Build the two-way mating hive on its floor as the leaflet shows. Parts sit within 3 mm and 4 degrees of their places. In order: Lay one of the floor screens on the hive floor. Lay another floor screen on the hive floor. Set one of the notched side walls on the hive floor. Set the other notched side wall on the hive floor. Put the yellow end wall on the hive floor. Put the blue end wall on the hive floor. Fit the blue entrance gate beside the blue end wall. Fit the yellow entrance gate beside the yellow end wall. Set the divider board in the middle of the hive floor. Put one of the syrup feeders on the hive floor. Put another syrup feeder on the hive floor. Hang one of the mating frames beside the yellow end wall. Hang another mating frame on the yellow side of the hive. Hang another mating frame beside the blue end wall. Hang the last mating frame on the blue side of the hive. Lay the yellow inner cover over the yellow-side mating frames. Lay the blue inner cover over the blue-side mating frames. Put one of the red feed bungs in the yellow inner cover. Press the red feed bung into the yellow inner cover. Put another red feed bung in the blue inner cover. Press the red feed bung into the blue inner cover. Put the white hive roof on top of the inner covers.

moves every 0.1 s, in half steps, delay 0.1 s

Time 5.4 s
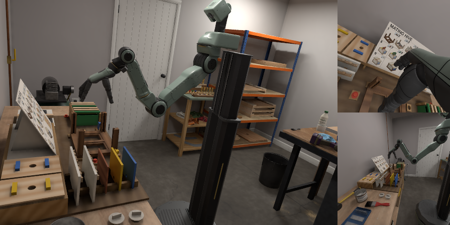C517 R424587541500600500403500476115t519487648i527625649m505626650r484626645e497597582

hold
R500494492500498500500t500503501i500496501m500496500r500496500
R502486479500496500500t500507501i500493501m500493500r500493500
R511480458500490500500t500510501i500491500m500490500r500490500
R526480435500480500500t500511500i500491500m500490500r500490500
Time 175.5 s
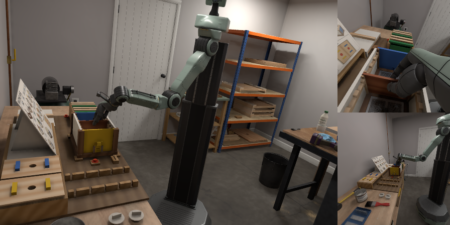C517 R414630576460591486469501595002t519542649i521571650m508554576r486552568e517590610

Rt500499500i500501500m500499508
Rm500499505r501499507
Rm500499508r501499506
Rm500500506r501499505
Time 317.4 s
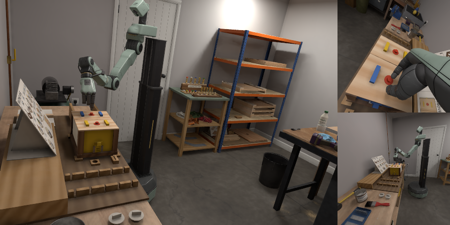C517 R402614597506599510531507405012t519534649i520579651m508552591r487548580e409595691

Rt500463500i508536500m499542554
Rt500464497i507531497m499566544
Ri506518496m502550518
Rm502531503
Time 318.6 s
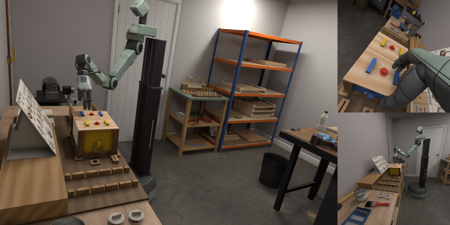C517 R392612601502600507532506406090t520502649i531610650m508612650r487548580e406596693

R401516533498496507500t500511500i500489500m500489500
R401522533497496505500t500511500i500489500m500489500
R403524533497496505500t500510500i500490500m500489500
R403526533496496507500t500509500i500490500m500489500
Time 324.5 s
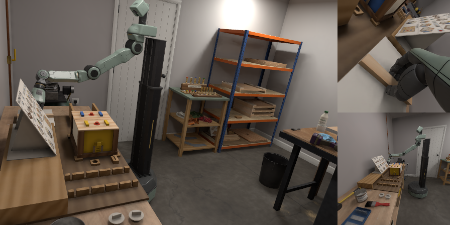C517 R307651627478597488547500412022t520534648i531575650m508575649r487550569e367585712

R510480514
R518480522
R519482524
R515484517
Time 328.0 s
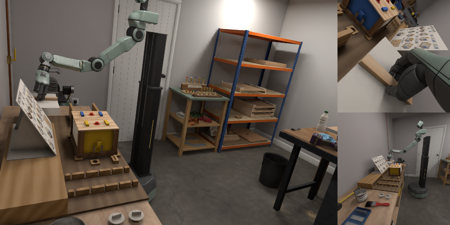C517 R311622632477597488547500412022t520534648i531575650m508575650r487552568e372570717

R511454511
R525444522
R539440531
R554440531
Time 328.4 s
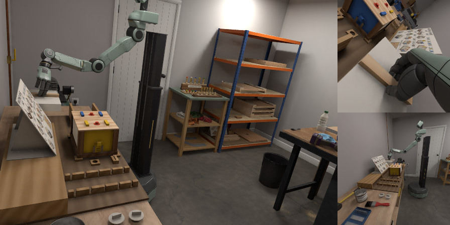C517 R313615634477597488547500412022t520534648i531575650m508575650r487552568e374573719

R573444526
R585450516
R593458500t504530490m499487495r500500499
R599466483
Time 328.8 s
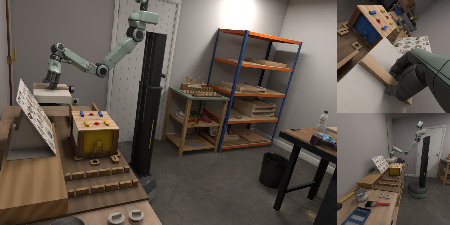C517 R328603640477596488546500411022t520534648i531575650m508575650r487552568e383582722

R601474468
R596480455
R591484446
R588488441
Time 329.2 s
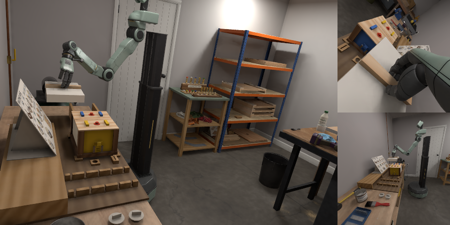C517 R349597634477597488546500411022t521534648i531575650m508575650r487552567e393586719

R584490436
R581492430
R580494428
R580494427
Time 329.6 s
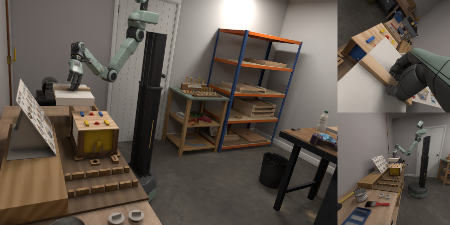C517 R368596620477597489546501411022t521534648i532575650m508575650r487552567e401585712

R577494425
R575496426
R573498424
R573500424
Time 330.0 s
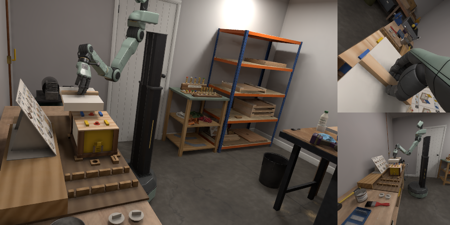C517 R385596603477597489546501411022t521534648i532575650m508575650r487552567e408581703

R575498424
R573500426
R572502431
R566506445
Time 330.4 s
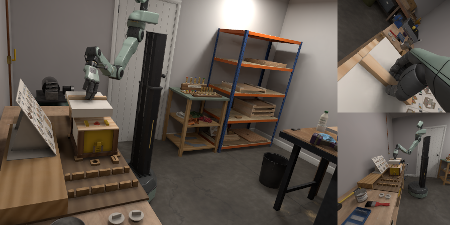C517 R402597586477597489546501411022t521534648i532575650m508575650r487552567e416575693

R550510464
R528516482
R509520494
R499524502
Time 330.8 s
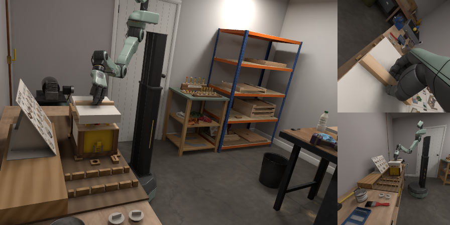C517 R413600577477597489546501411022t521534648i532575650m508575650r487552567e422571688

R499522502
R501516502
hold
hold
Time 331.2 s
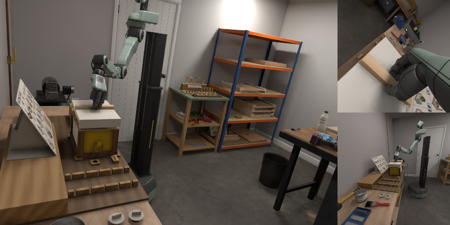C517 R413606577477597488546501411022t521534648i532575650m508575650r487552567e422572690

R501494502
hold
hold
R498504499498500499500
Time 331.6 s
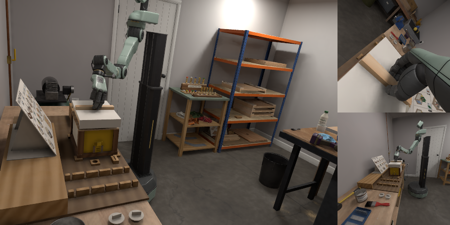C517 R414606577477597488547500411022t521534648i532575650m508575650r487552567e422572690

R497514497
R498518499
R498516501498500501500
R501514502
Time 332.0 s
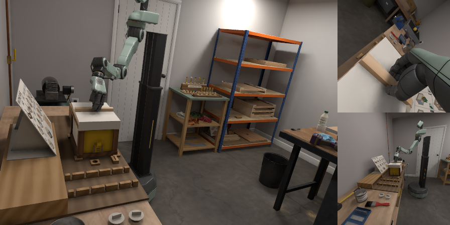C517 R413609576478597487547499412022t521534648i532575650m508575650r487552567e422573690

R501510502
R501502502
R501498502
hold
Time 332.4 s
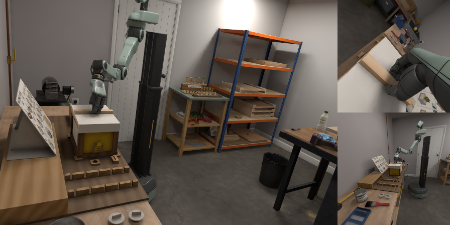C517 R413612576477596487547499412022t521534648i532575650m508575650r487552567e422574691

hold
R501500502
R501506502
R501510502
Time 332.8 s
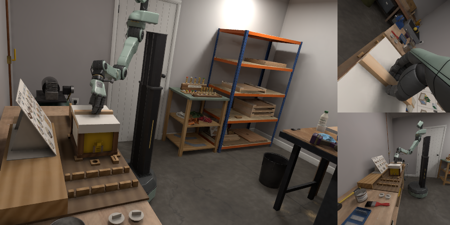C517 R413613576477596487547499411022t521534648i532575650m508575650r487552567e422574691

R502508501
hold
hold
hold
R501502502t502523493i497487496m499490496
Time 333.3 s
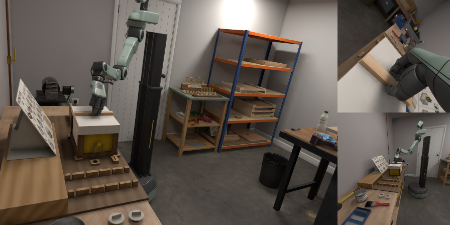C517 R413614576477596487547499412022t521534648i532575650m508575650r487552567e422575692

Rt501508498i499496499m500496499
Rt500499500i501500500m500501500
Ri501501500
Rm500501500
R498502501t501500500i500501500m500501500
Rt500498500i500503500m500503500
Rt500494500i499509500m500508500r500499504
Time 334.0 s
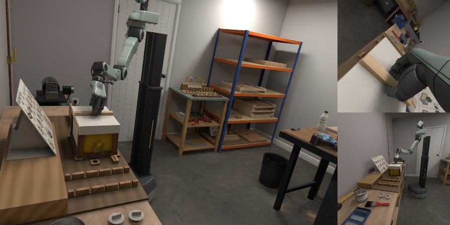C517 R413614576477596487547499412026t520532649i532577650m508578650r487552567e422575692

Rt499493500i499510500r500498506
Rt499497500i499510499r500499506
Rm500501499r500499507
Rt500502500r500499506
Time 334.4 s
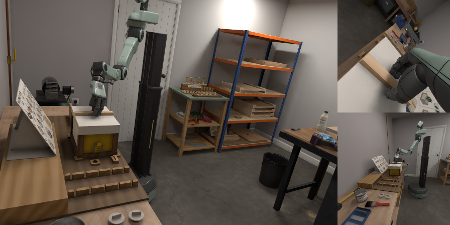C517 R413615576477596487547499412041t520526649i531586650m509585650r487550573e422575692

Rt500501500i500498501r500499505
Ri500496501
hold
Ri500496500
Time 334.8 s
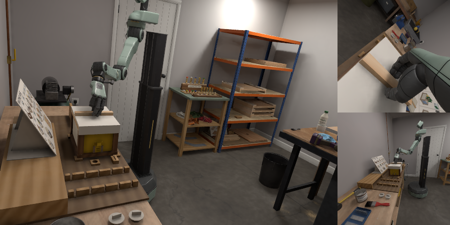C517 R413615576477596487547499412040t520527649i530587650m508585649r487549579e422575692

hold
hold
hold
R498502501i501499500
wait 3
R501484502i500500499
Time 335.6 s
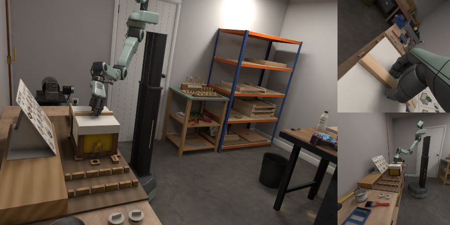C517 R413614576477596486547498412038t520527649i531584650m508585649r487549579e422575692

R501464504t500499500i500502499m500502500
R501450512t500495500i499507500m500505500
R507442525t500492500i499510501m500508500
R510436543t500490500i500511500m500510500
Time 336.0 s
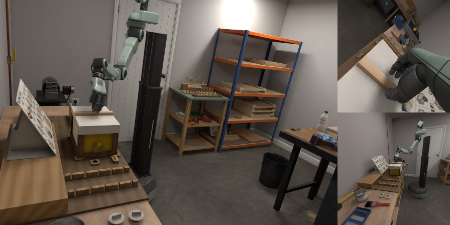C517 R413608577477596486547499412042t520526649i531586649m509587649r487549579e422575692

R511432557t500489500i500511500m500511500
R513430563t500489500i500510500m500511500
R512434559t500488500i500511500m500511500
R508450545t500489500i500510500m500510500
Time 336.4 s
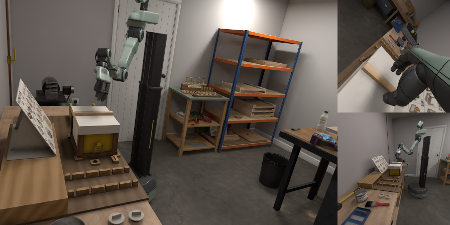C517 R416593589477596486547498412069t519513649i531600650m509601650r487549579e423579696

R506466529
R504482515
hold
hold
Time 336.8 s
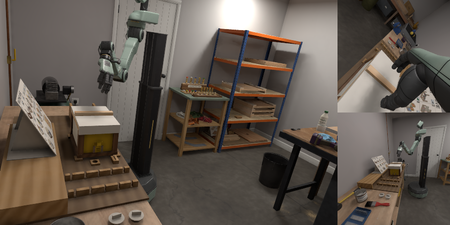C517 R417585596477596486546498411089t519502649i531610650m509610650r487549579e423580697

hold
hold
R498500501
hold
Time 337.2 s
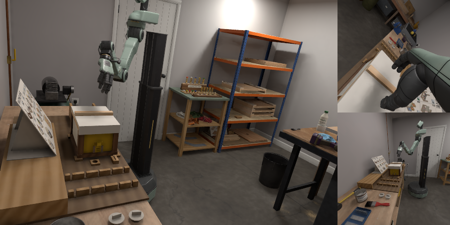C517 R417585596477596487546499411089t519502649i531610650m509610650r487549579e423580697

hold
hold
hold
hold
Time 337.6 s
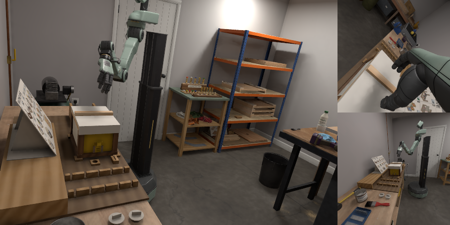C517 R417585596477596487546499411089t519502649i531610650m509610650r487549579e423580697

hold
hold
hold
hold
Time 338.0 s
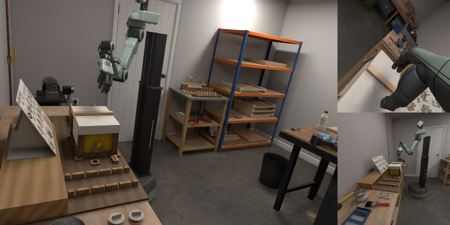C517 R417585596477596487546499411089t519502649i531610650m509610650r487549579e423580697

done
